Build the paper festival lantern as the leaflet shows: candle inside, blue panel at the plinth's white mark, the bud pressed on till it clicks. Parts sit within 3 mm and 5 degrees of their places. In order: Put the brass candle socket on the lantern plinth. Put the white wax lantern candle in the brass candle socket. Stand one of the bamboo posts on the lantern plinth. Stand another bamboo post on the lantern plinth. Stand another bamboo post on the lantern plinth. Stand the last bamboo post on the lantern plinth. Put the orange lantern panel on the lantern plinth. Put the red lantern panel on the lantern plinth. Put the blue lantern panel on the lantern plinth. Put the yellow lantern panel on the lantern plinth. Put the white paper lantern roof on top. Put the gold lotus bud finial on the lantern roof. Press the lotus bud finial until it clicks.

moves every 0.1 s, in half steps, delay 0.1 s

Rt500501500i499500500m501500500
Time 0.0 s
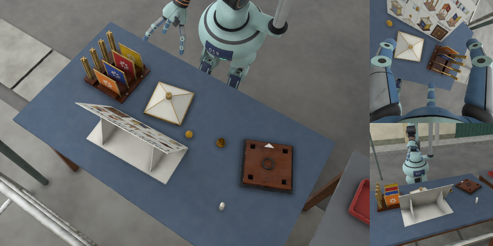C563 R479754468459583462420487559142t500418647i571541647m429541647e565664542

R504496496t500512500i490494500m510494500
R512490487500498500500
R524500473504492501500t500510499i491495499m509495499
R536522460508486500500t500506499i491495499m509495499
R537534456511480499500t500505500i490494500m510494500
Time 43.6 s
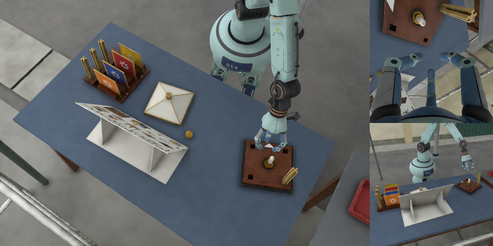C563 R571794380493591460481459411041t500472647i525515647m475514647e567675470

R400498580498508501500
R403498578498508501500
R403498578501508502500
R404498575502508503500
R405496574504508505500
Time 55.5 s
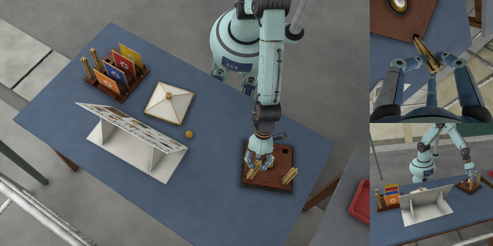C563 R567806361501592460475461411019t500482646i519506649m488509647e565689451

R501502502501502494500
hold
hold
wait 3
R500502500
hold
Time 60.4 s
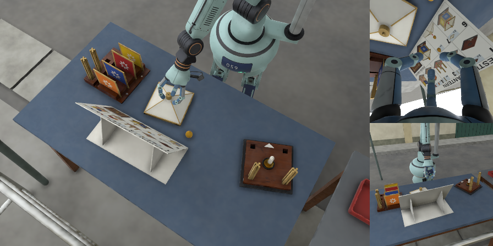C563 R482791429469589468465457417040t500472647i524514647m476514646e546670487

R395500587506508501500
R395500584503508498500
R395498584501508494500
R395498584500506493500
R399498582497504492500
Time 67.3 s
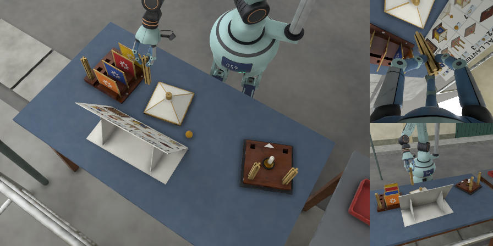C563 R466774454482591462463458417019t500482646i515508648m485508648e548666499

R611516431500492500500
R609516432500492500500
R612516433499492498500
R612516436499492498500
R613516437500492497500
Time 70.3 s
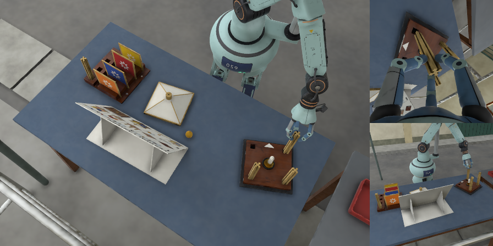C563 R607803389492591459485458411019t500482646i515508648m485508648e584680464

hold
hold
R500504500502498499500
R501508502
R502510503503500500500
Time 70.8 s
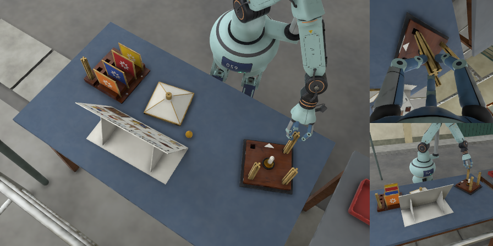C563 R607804389493591459486458410019t500482646i515508648m485508648e584680464

R502510503504500499500
R501508502504500499500
R501504502
hold
hold
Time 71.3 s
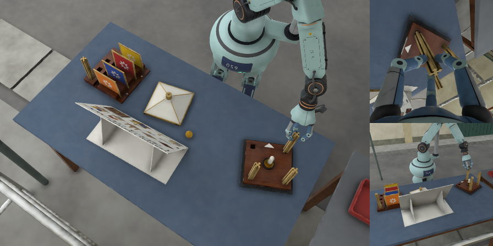C563 R608806390493592462486461409019t500482646i515508648m485508648e585681463

R500500500
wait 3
R500502500
R500506500
R500510500
R500510500
R500512500
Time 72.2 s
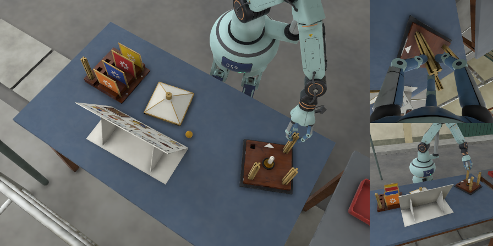C563 R608808390493592462486461409019t500482646i515508648m485508648e585682462

R500512500
R500510500
R500510500
R500512500
R500510500
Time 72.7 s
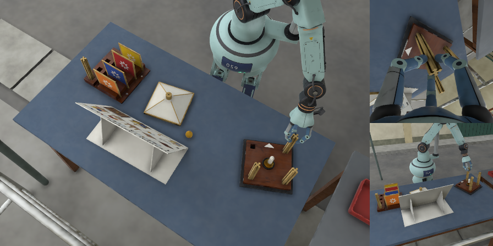C563 R608811390493592462486461409019t500482646i515508648m485508648e586683460

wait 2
Rt500499500i498499499m502499499
Rt500499500i499500500m501500500
Rt500498500i501501500m499501500
Rt500496500i503502500m497502500
Rt500491500i509506499m491506499
Ri510507498m490506498
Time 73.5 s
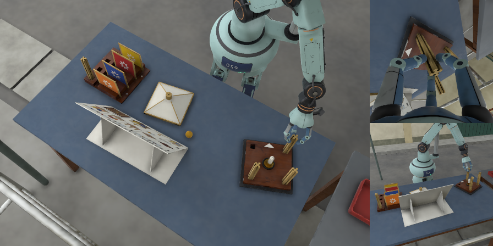C563 R608812390493592462486461409024t500480646i518509649m483509649e586684459

Rt500496500i506504498m494504498
Ri501501499m498501499
Rm501500500
R500486500
R500466500
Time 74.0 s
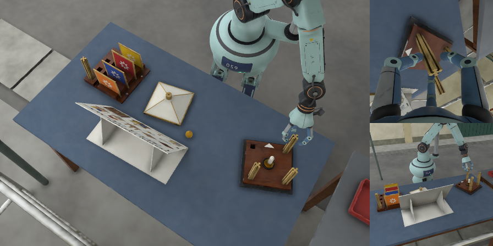C563 R608812390493592462486461409041t500472646i525514647m475514647e586684459

R494448505
R484436509
R453444521
R415460537501502502500
R393474548502504499500
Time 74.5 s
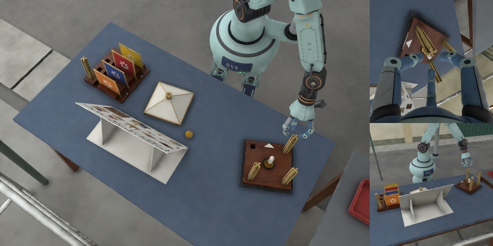C563 R603798392493592461486461409040t500472646i525514647m476514647e580676469

R386482551502504499500
R386490551502506499500
R386492551502508499500
R390494550503508498500
R399496546
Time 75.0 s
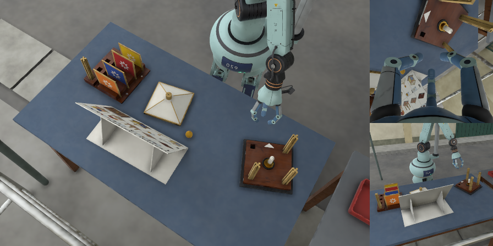C563 R573794405493592462481461410040t500472646i525514647m476514647e567668484

R409498539503506500500
R417498535504506502500
R419496536504506502500
R415496537502506503500
R406498541504508505500
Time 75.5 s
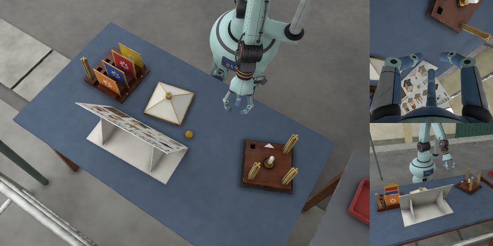C563 R545792417492593464475463410040t500472646i525514647m476514647e561665493

R397498546505508506500
R389496549504508509500
R383498551506510511500
R380498553505510514500
R380498553505510514500
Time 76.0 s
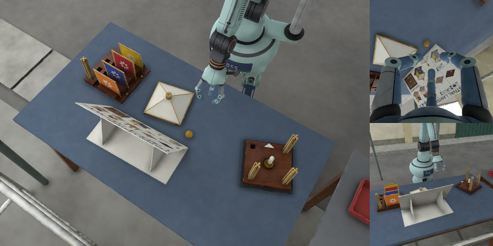C563 R516792430483593468470465411040t500472646i525514647m476514647e558665495

R383498554505510514500
R384500552505510514500
R384500552504510512500
R380500553502510509500
R381500555500510507500
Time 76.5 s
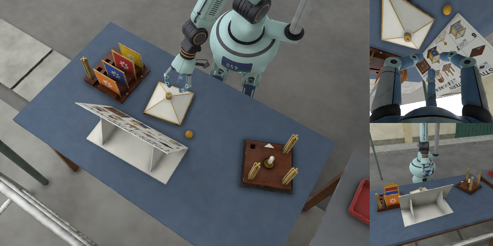C563 R488791442472592473467464413040t500472646i525514647m476514647e551667494

R384500552501508504500
R383498551502508499500
R381498552501506494500
R380498553500506490500
R383496551499506488500
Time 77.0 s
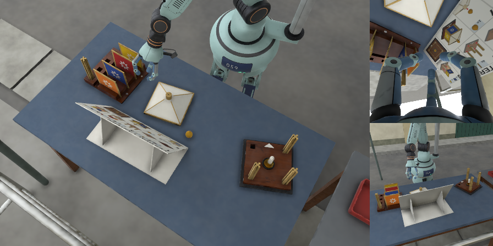C563 R452790458471592475459464416040t500472646i525514647m476514647e529674493

R383496551499506488500
R383498551497506490500
R381500552498506491500
R384500552498506491500
R386502551498506494500
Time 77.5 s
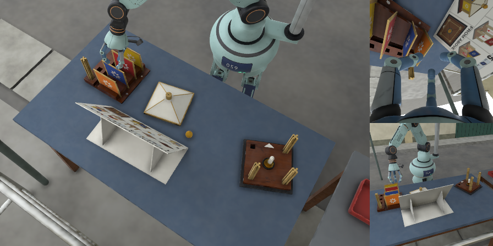C563 R420790472481595474451468419040t500472646i525514647m476514647e505689498

R383506551499506498500
R391510548
R401514542500504503500
R424522532
R448530521
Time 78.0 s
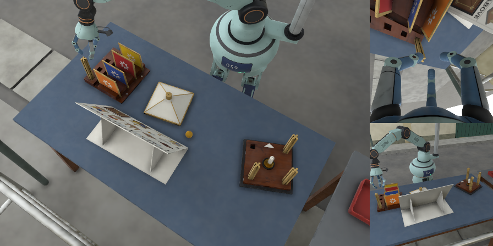C563 R394792484483595474447469421040t500472646i525514647m476514647e488708504

R471530512
R488524504
R497516500
R500506497500500500500
hold
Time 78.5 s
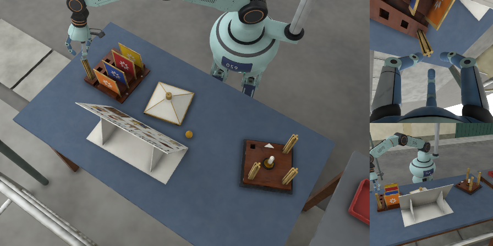C563 R386799487482595474447469421040t500472646i525514647m476514647e482719506

R500500500
hold
hold
R500512500
R502528499
R502542499
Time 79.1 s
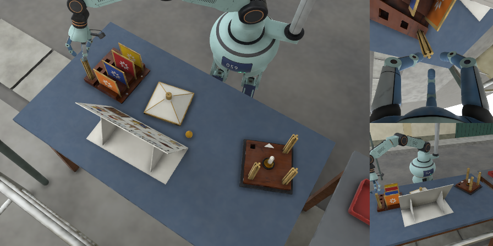C563 R386801487482595474447469421040t500472646i525514647m476514647e482719506

R500548500
R500544500
R500536500
R500524500
R500514500
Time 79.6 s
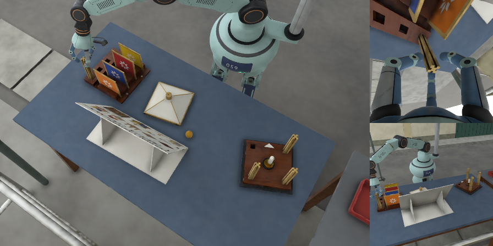C563 R386812487482595474447469421040t500472646i525514647m476514647e480724506

hold
R500502500
hold
hold
Rt500510500i493496501m507496501
hold
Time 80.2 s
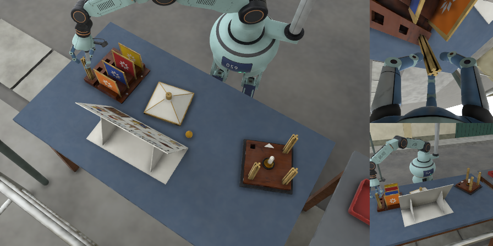C563 R386813487482595474447469421037t500475646i523513647m477514647e480725505

Ri493496501m508495500
Rt500503500i491495499m508495499
Ri493496499
Ri491495497m508496498
Rt500502500i488494496m511494496
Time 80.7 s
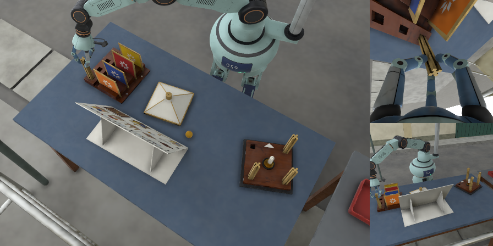C563 R386813487482595474447469421021t500482647i516508648m484508648e480724505

Rt500503500i486494495m513494495
Rt500504499i485495493m515495493
Rt500506498i483496492m517496492
Rt500507497i482497492m518497492
hold
R500498500
R500478500
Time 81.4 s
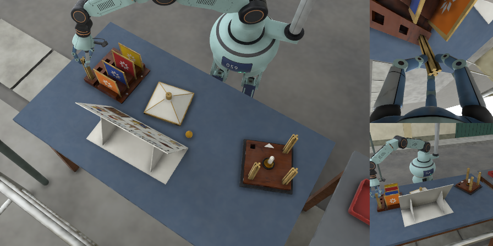C563 R386813487482595474447469421019t500483647i515508648m485508648e480724505

R500452500
R500430500
R500416500
R500394500500498500500
R504376499500496500500
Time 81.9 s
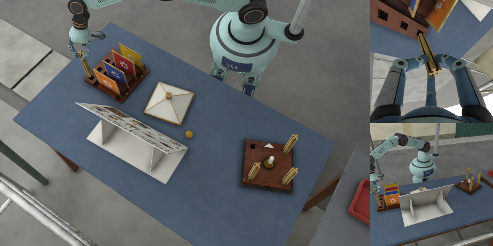C563 R386799487482595474447469421019t500483647i515508648m485508648e482718506

R520376493500496500500
R540386480502494499500
R571418461500492497500
R599452448499492498500
R615486443500492500500
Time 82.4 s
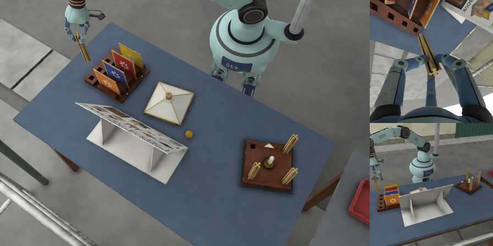C563 R395769482483595474451469419019t500483647i515508648m485508648e492702504

R619506442502492499500
R617516442500492497500
R617520442500492497500
R617520442500492497500
R617518442500492497500
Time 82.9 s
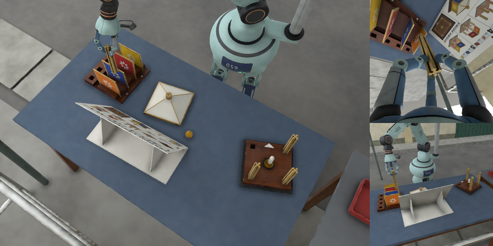C563 R427770467485595473457469415019t500483647i515508648m485508648e517679497

R617518442499492498500
R617520442499492498500
R617520442500490497500
R612518443502490499500
R615520440500492500500
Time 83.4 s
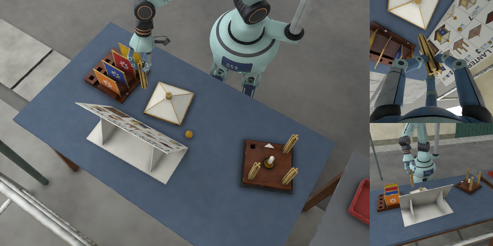C563 R459775451487595472463469412019t500483647i515508648m485508648e538670494

R617518442499492498500
R617518442500492497500
R615518443500492497500
R615520440499492498500
R617520442499492498500
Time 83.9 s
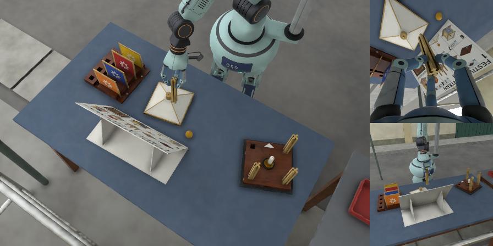C563 R495781434489595472471470409018t500483647i515508648m485508648e554666495

R615518443499492498500
R615518440499490498500
R614518439500490497500
R617520439500492497500
R617518439499492498500
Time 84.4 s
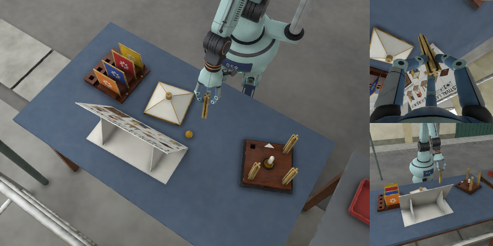C563 R523786420491595471477470407018t500483647i515508648m485508648e558666494

R617518439499492498500
R619520438499492498500
R615524440499494498500
R609528442499496498500
R596534448
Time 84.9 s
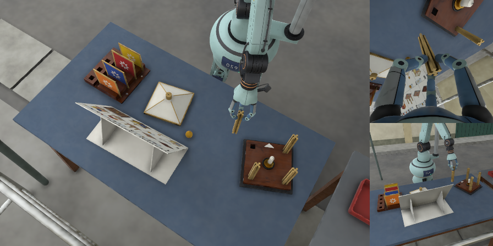C563 R558792403493595471484470406018t500483647i515508648m485508648e564670480

R573540460
R546544475499498498500
R522536486
R506526495
R500514500
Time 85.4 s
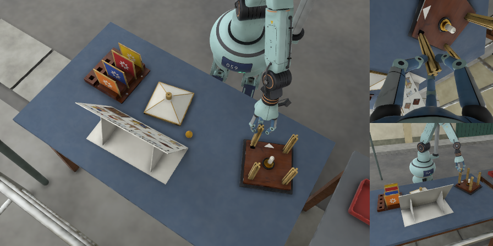C563 R573802395494595470485470406018t500483647i515508648m485508648e568675469

hold
hold
hold
hold
R500504500
R500508500
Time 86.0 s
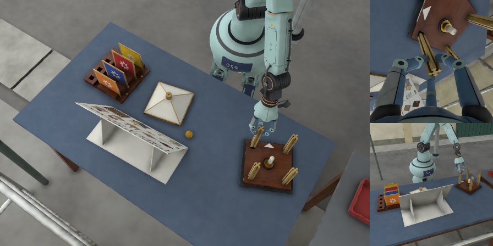C563 R573803395494595470485470406018t500483647i515508648m485508648e568675468

R500510500
R500510500499500498500
R501508502
R501506502
hold
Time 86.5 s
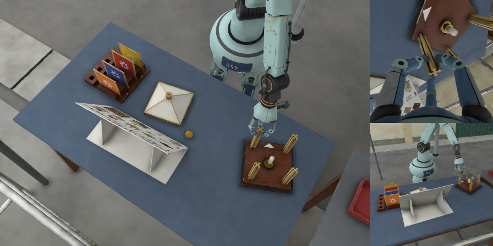C563 R573806395495595470484469406018t500483647i515508648m485508648e568676467

hold
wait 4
R500502500
R500504500
R500508500
R500510500
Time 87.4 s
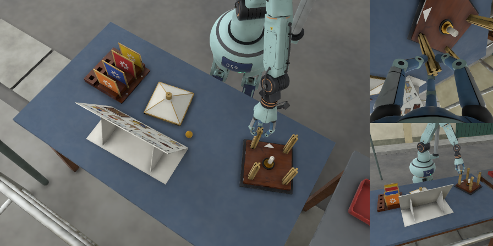C563 R573807395495595470484469406018t500483647i515508648m485508648e568677466

R501512502
R501512502
R500512500
R500510500
R500510500
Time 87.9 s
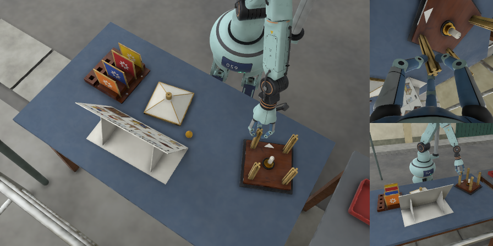C563 R573810396495595470485469406018t500483647i515508648m485508648e569678464

R500508500
hold
hold
Rt500500499i497499499m503499499
R500502500t500500499i499499500m501500500
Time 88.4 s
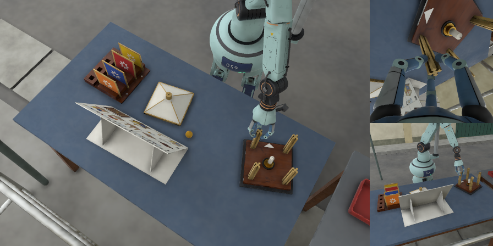C563 R573811396495595470484469406019t500483647i515508649m485508648e569679463

Rt500499500i501500500m500501500
R500500500t500498500i502502499m498501499
Rt500495500i503503499m497502499
Rt500489500i510507498m489507498
Rt500492500i508505499m492506499
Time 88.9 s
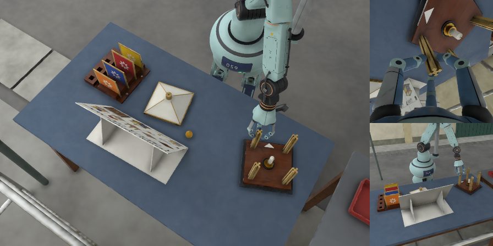C563 R573811396495595470484469406031t500476646i521512648m480511648e569679463

Ri505503499m495503499
R500496500i500501500m500501500
R500476500m501500500
R497456502i499500500
R488442507502500499500
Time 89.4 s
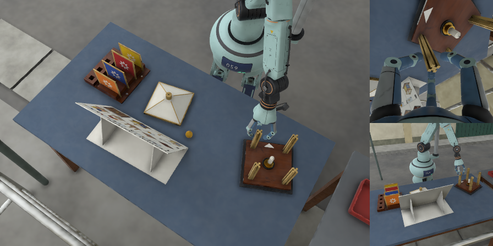C563 R573808395495595470484469406041t500472646i525515647m475514647e569678464

R471436515500506497500
R435448529501518494500
R402466546502534489500
R393478551501550484500
R396486548500560483500
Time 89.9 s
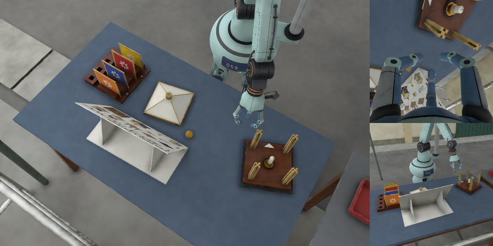C563 R554794404496596471460472413041t500472646i524515647m476514647e562669481

R402490546498564484500
R407494546496566485500
R408496544493568488500
R407496546493568490500
R407496546492566493500
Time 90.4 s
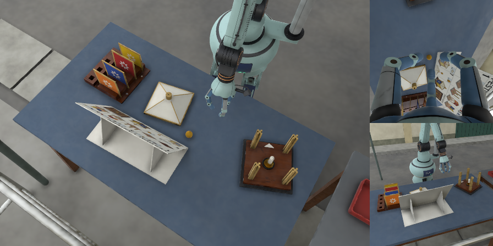C563 R530792415492595470417477449041t500472646i524515647m476514647e558667487

R407498546489566496500
R407498543488566497500
R405498544486566495500
R407498546486568495500
R407498546486566495500
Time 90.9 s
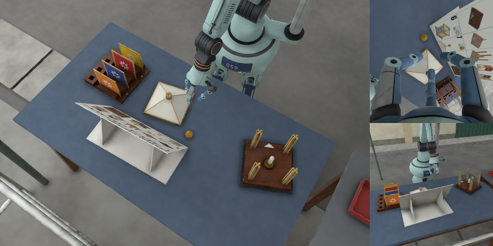C563 R505791427479592468402481510041t500472646i524515647m476514647e554667491

R405498544485566494500
R404498545486566491500
R404500545488566487500
R405500544491564484500
R405498544493562480500
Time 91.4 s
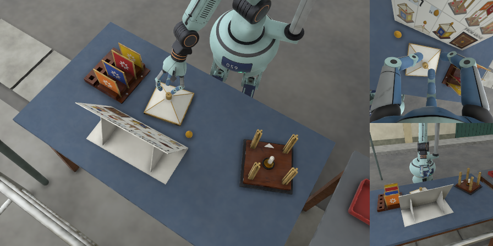C563 R476790440470592474429498571041t500472646i524515647m476514647e545669490

R405496544495562476500
R409496542498562474500
R410498540502562473500
R412498539505562474500
R412500539505562474500
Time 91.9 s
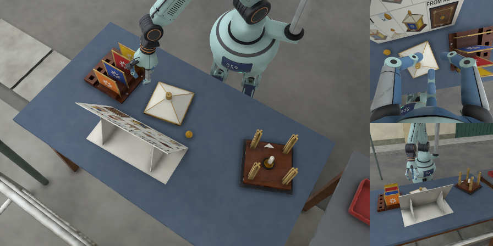C563 R454789451481597486476510597041t500472646i524515647m476514647e531674488

R412502539505562476500
R409506542506564478500
R404512542507564482500
R403518544508560487500
R403530544505548494500
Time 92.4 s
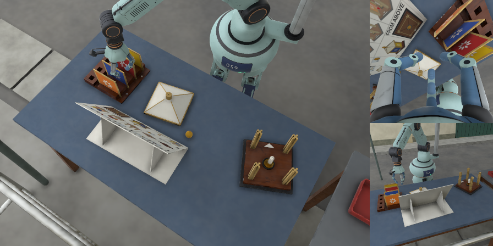C563 R429791462498600497536504593041t500472646i524515647m476514647e509689487

R415542539504532499500
R442550526503518500500
R468552514
R488542504
R497524500500500503500
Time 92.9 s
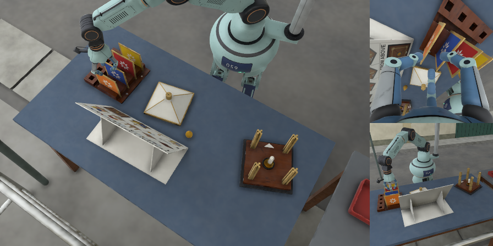C563 R413804470500600500556500583041t500472646i524515647m476514647e491709489

R502512499
hold
hold
hold
hold
R498510497502500499500t500505500i495497500m505497500
